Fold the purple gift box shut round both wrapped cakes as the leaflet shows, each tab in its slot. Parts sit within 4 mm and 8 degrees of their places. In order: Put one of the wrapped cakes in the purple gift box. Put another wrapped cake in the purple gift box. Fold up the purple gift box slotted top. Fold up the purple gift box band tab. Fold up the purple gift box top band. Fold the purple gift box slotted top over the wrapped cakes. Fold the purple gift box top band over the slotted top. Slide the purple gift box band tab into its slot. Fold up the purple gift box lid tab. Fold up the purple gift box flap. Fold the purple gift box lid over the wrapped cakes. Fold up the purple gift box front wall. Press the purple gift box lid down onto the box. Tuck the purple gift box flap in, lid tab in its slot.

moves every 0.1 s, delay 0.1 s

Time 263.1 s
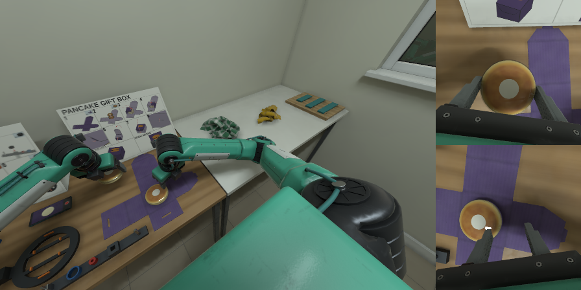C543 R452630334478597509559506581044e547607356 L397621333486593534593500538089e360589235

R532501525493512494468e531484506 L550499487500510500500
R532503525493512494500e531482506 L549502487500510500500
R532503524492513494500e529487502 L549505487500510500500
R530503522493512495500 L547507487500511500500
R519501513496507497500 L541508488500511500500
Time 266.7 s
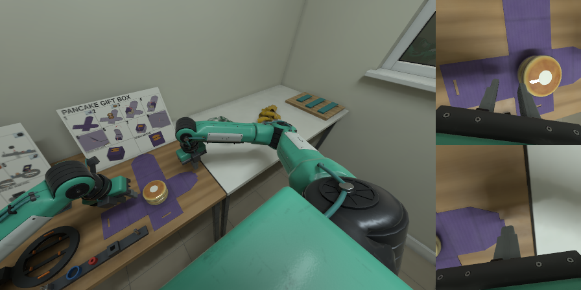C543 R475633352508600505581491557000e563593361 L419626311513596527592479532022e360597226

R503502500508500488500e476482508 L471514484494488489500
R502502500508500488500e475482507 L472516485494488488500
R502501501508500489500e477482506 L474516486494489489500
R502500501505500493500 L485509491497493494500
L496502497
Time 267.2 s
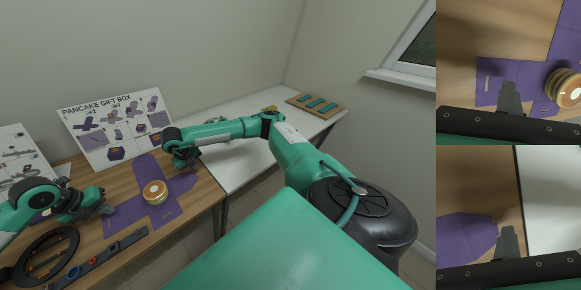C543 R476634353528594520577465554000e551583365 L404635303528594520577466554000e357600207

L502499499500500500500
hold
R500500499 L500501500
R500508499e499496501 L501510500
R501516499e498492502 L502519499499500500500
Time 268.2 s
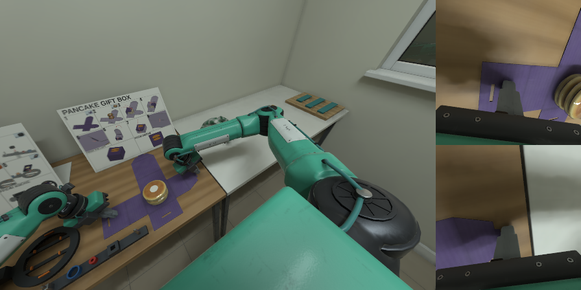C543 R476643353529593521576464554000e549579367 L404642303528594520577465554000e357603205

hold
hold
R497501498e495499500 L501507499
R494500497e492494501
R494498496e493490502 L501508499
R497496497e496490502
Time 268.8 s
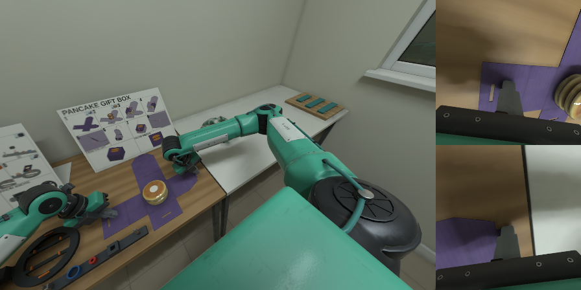C543 R475643353530593521576464554000e546577367 L404642303528594520577466554000e357603206

R497495497
R496495496
R495495496
R494496496
R495498496
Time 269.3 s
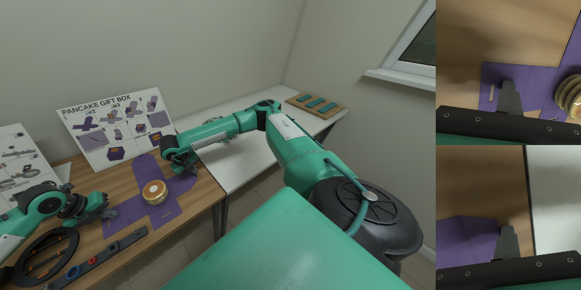C543 R474641352530593521576464554000e545573368 L404642303528594520577466554000e357602205

R496500497
R497502498
R498503498500501501500
R499505499497501505500
R500507500494500509500
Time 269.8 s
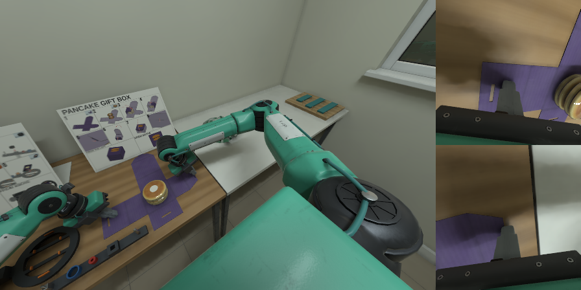C543 R472641351529593521577464553000e543574368 L404642303528594520576465554000e357603206

R501505500493500510500
R501504500493500510500
R501504500493500509500
R501503500493500509500e521510496 L501506499499500501500
R501498500494500509500 L497499497496500505500
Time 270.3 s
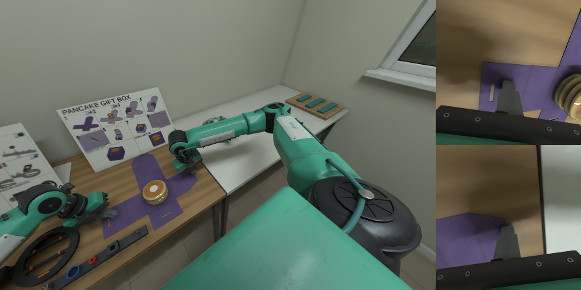C543 R472642351511599508581486556000e555576367 L404642303528594520577465554000e357603206

R502493500495500508500 L492491493493500509500
R505492502497500505500 L482491486491500512500
R507493503 L476495481491500513500
R508498504 L477501481491500513500
R506503503500500500500 L482504486492500513500
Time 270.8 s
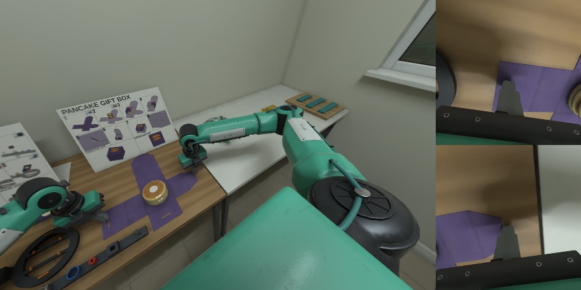C543 R474640351500600500582500557000e566577365 L397640298512599508581486557000e355597208

R504508502 L490507493495500508500
R502509501 L498508498
R500506499 L500505499
hold
hold
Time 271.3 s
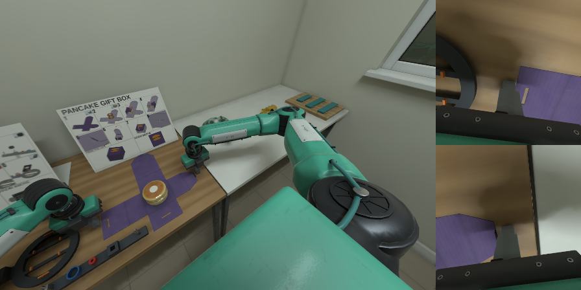C543 R476643353500600500582500557000e567578365 L392643294500600500581500558000e355596209

R495500495 L503500501
R491500492 L505499503
R493498495 L504497502
R497495497 L502495500
R498491497 L503491501
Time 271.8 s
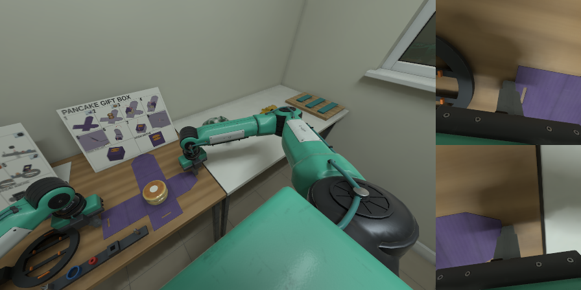C543 R473643351501600501582499557000e565579365 L393643295500600499581500558000e355597210

R498489497 L503488501
R496487496 L505484502
R494486495 L506482504
R492486493 L509481505
R492488493 L510481506
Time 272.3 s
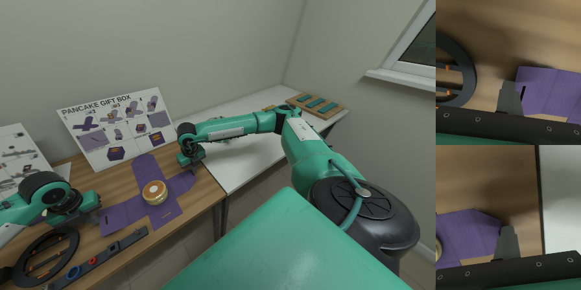C543 R472637350501600501582499557000e563577366 L394636295500600499581501558000e355594212

R491490493 L512482508
R491491493 L514483509e500489517
R491493493 L515485510e499483518
R491495493 L516487510e501486519
R492496493 L517489511e502488519
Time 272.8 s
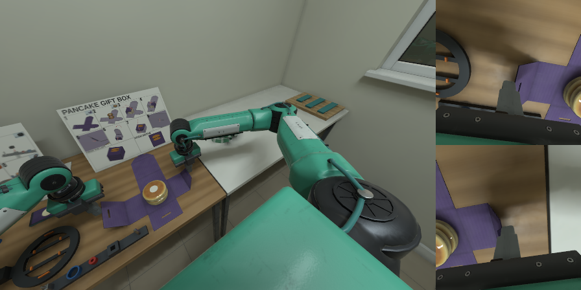C543 R468632347500600500582500557000e558575367 L399626300500600499581501558000e355589220

R494497495 L518491512e502485520
R502500501 L519494512e504490520
R510503506 L516497510
R513506508499500502500 L497502497502501497500
R513508508497500504500 L477507483505500494500
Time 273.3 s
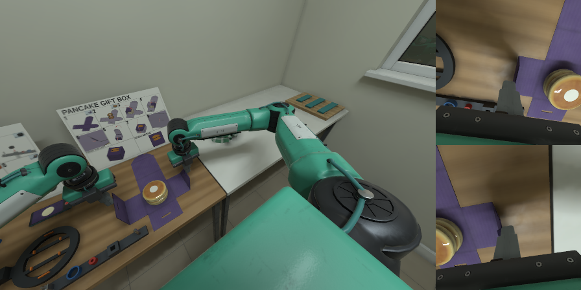C543 R467632347500600500582500557000e558575366 L408622306500600500581500558000e356583230

R513509507496500505500 L466517475506500491500
R512510507496500506500 L466524475506500491500
R506514504495500508500 L478527483506500493500e498516456
R501516500495500507500 L491527493505500494500
R499511499497500504500 L500524500503500495500
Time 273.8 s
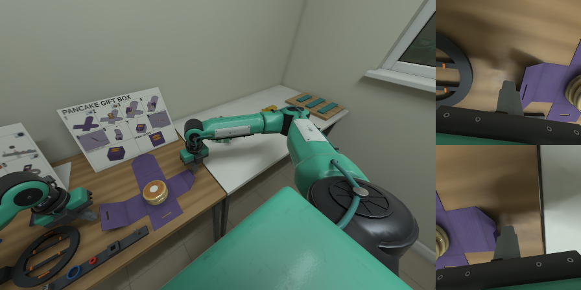C543 R473638351489599493581513557000e572578364 L394632296514599510580483557000e352589205

L504519503503500497500
L504510502502500498500
L502502499
L501499499
hold
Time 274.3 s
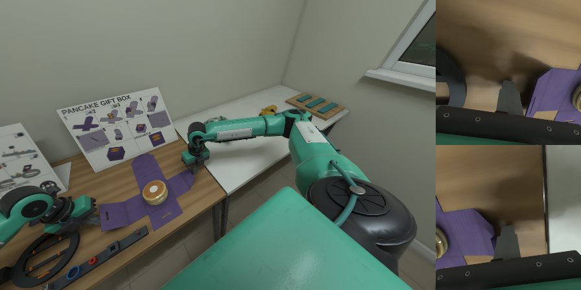C543 R473641351486598490581517556000e573580363 L395641296520597514579476556000e353593201

hold
hold
hold
L501499500
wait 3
R497498497 L506497503
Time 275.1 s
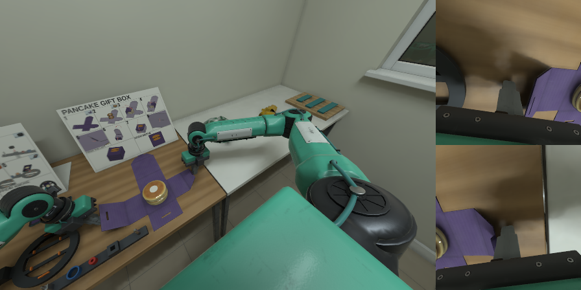C543 R473641351486599490581517556000e573580363 L395641296520597514579476556000e353593201

R495497495500500501512 L512494507500500500512
R496497496499500503500 L515494509502500497500
R498497498497500505522 L517495510504500494514
R498496498496500505500 L515496509505500494500
R497495497496500505506 L513496508505500494506
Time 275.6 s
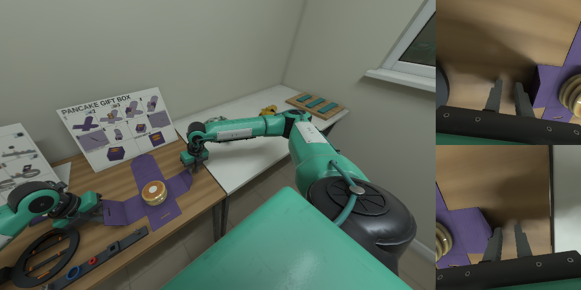C543 R471640349482598488580522556022e573581363 L401639300524596516578471555022e354595205

R494494495496500506500 L511497506504500495500
R493492493496500506500 L508497505503500496500
R493490493497500505500 L507492504
R493487494497500504500e499497501 L507487504
R491484493497500505500e497495502 L510484506501500498500
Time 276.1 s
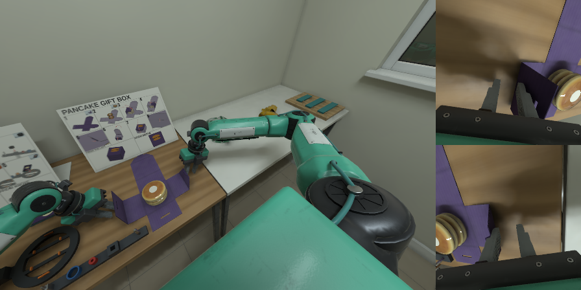C543 R468636347472594481577534554028e576581362 L406636304532592522575461553028e355597206

R489482491497500506500 L513483508502500497500
R486483489496500506500 L516484510503500496500
R485486488495500506500 L516486510504500495500
R490492492497500505500 L510492506
R497497497499500502500
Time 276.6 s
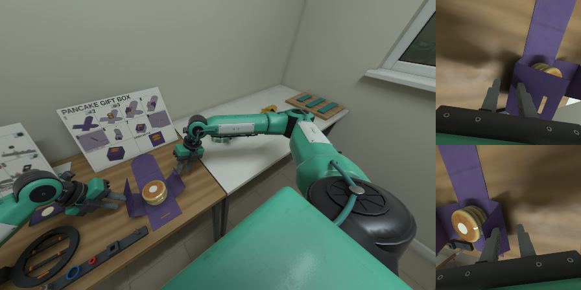C543 R461628342463589474573545551028e574580363 L413628309537589526573455551028e355596211

hold
hold
hold
hold
R496497496499500502500 L508498505503500496495
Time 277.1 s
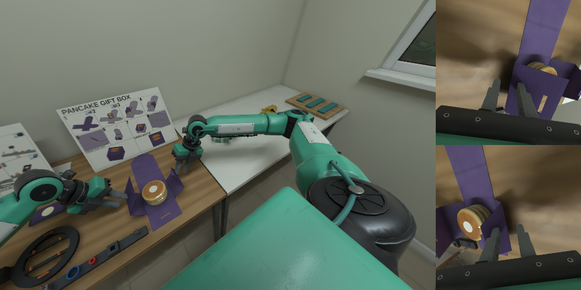C543 R460627342461588473572547551028e574580363 L414628310538589526572454551028e356597212

R492496493497500504497 L515496510505500492490
R489496491496500506500 L517497511505500493500
R488496490496500506495 L516498511504500495500
R487497489497500504500 L515499510
R486498489498500503500 L512501507
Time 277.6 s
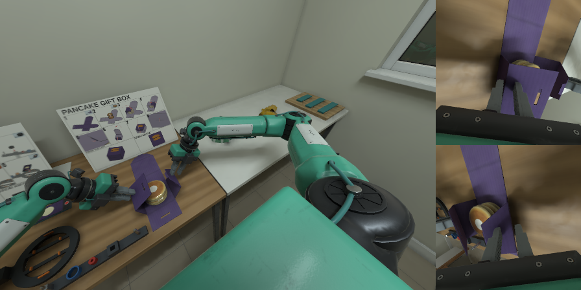C543 R455626338454583468568556547023e573583362 L421626315547582532567443547018e358601214

R486499490 L509502505
R487500490 L507502504
R488500490
R490501492
R494501495 L501500499
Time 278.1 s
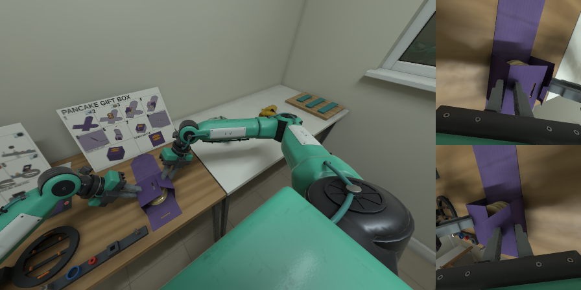C543 R447626333453582467567557547023e566585363 L425627318547582532567443547018e359602218

hold
R500500499
hold
hold
R498502498 L501501499
R496503496
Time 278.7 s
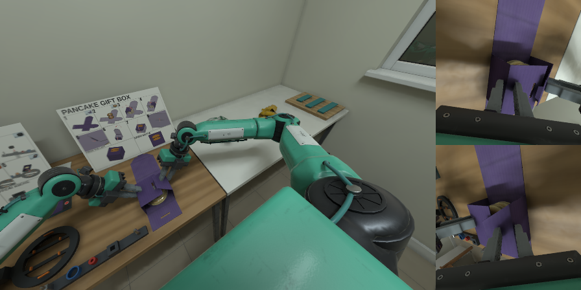C543 R446626332453582467567558547023e564586363 L425627318547582533567443547018e359602218

R497503497
R499503498 L501501499
hold
hold
hold
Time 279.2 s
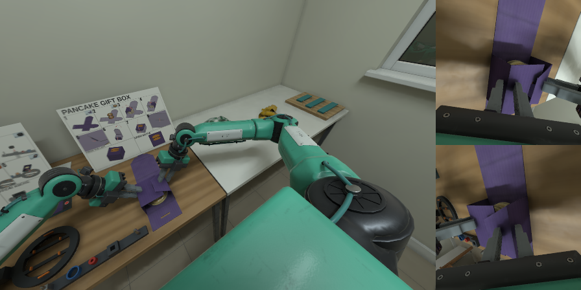C543 R445627331453582467567558547023e563586363 L425628318547582533567443547018e359602218

R501500500
R502500501
R502501500
R501503500
R500504499
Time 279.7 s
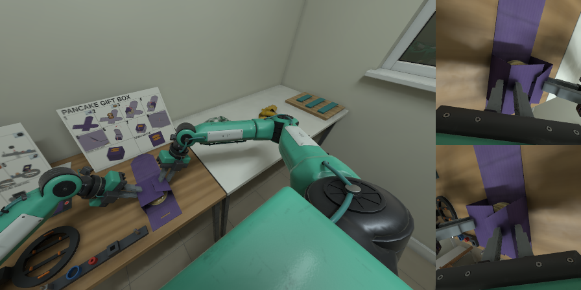C543 R445628332453582467567558547023e563586363 L425628318547582533567443547018e359602218

R500503499
hold
L500500500
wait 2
R501501499 L501500500
R501500498 L503500500
R502500496 L504499498
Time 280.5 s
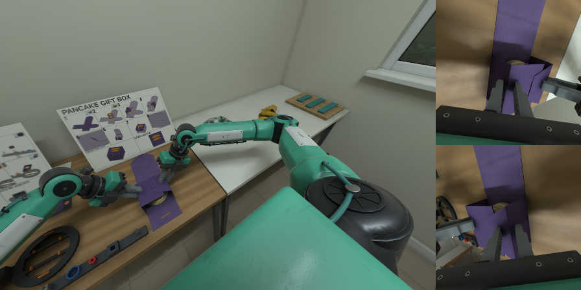C543 R445628332452581467567558547023e563587363 L425628318547582533567443547018e359602218

R505500493 L506499495
R507500490 L509499492
R509500488 L511499490
R510500488 L511499490
R509501489 L511499490
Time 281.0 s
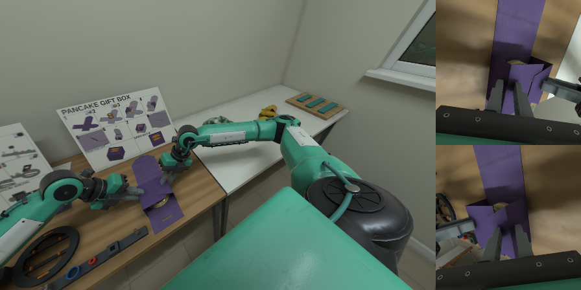C543 R448628328453582468567557547023e566587363 L428628315547582532567443548018e359603217

R509501488 L511499490
R510501488e505498499 L511500490
R509501489e505496500 L510500491
R507501490e502500499 L508499492
R504501493 L506499495
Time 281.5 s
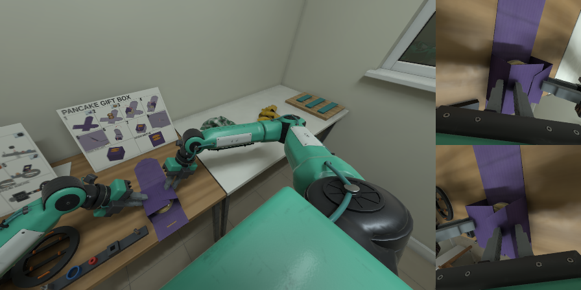C543 R453628323452582468567558547023e570586362 L433628310547582533567443548018e359604215

hold
hold
R502494504500500500508 L500493495500500499508
R502487510501499500500 L499486490500500500500
R496484514505494499500 L502484489499500505500
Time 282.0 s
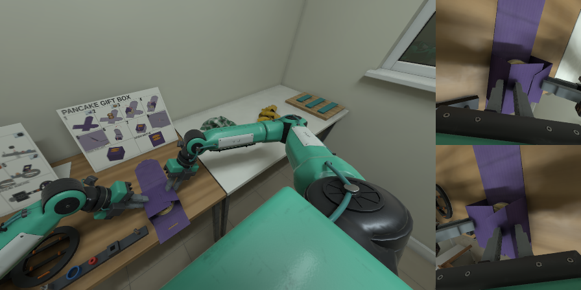C543 R454627323453582467567558547026e571586362 L435627308547582532567443548022e359603214

R488486516508488498500 L507487489497500510500
R483489518510486498500 L511490490497499512500
R482490518511486498500 L514492489496499512500
R483491517511486498500 L516494489496499512500
R482493518511486498491 L516496489496499512500
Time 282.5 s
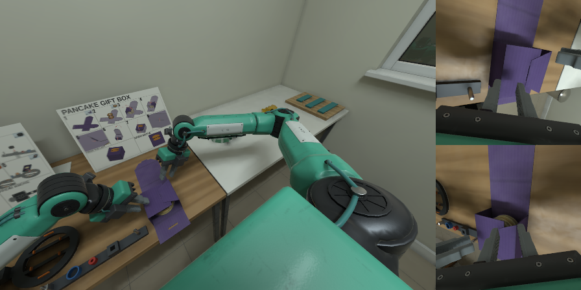C543 R448621332461588471557547567031e560580365 L439620302532590528575457551026e359598223

R481495518511486498500 L516498490496499512500
R481496518511486498489 L516499491497499511500
R481498517511486498500 L514500492499499509500
R480499517511486499494 L512501493502499507511
R479500517511486499500 L511501494503499506500
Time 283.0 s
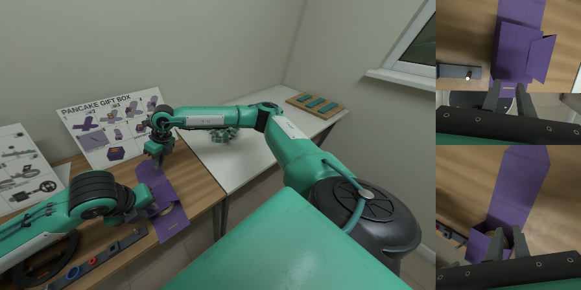C543 R437619343472594481537529588017e544575367 L447620297512596524581477554026e364593240

R480499517511486498497 L511502495503499506510
R480500517511486498500e474488498 L511503495503499506500e507493516
R480500518511487499495 L510503495502499506510e506488517
R481500518511487499500 L510504496502499506500e507488517
R481500518511486498500 L509506496503499506510e509490516
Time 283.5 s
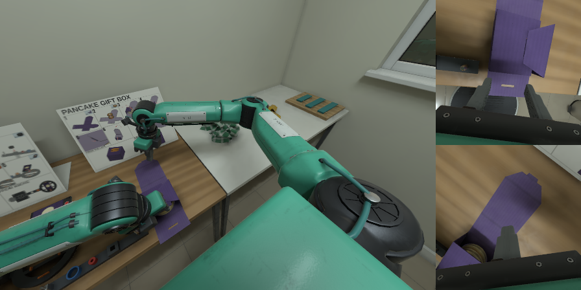C543 R426619353479597493512509599000e530570366 L453621295500596529582484555058e368590249

R481502517511486498500 L508507496503499506500e508491515
R480504517511486499500 L508507497503499506510e509491516
R481506517511486499500 L508508497503499506500e509491515
R483508516511486498500 L507509498502500506500e509491514
R484511516511486498500 L505509498502500506500e508492513
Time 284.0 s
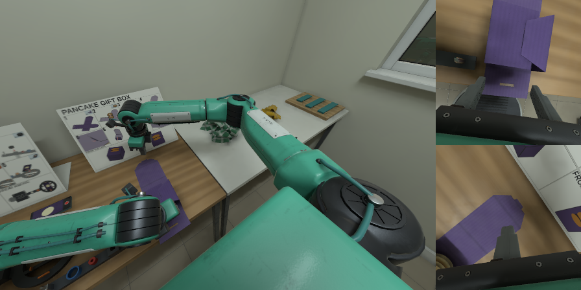C543 R415621363482598508484489598000e518567363 L457626293488593534582490556078e374585258

R484513515511486499500 L504509499503499506500e509493513
R485515515511486499500 L504509499503499506500e511491514
R486516514511486499500 L504510499503499506503e510492513
R486517513511486498500 L503510500503499506500e511491513
R487516512510487498500 L503509500503499506500e510494512
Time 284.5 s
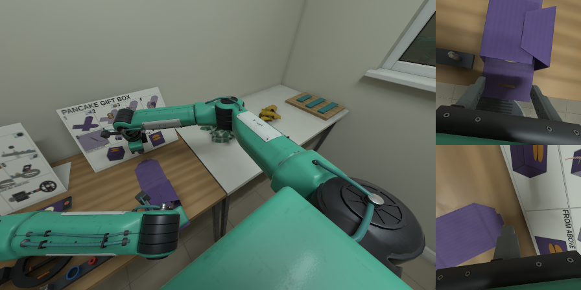C543 R406629372481596523458471586000e509567360 L459631293476589539582497557080e380581267

R492510507506492500500 L502506499e506495507
Le500498501
hold
hold
hold
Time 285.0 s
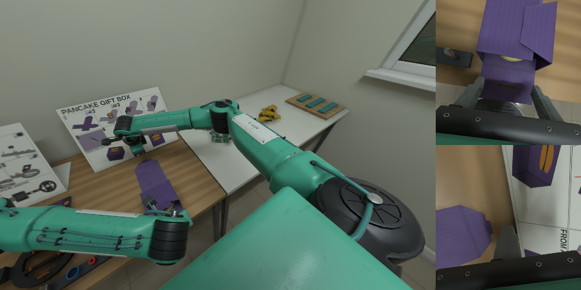C543 R402634376479593529447464577000e506569358 L460634293471587541582500557081e384579270

hold
R503508496 L499510500e500495500
R504516493501499499500 L499519501e500491502
R503517495 L499519501e501496501
R501513498500500500500 L499515500
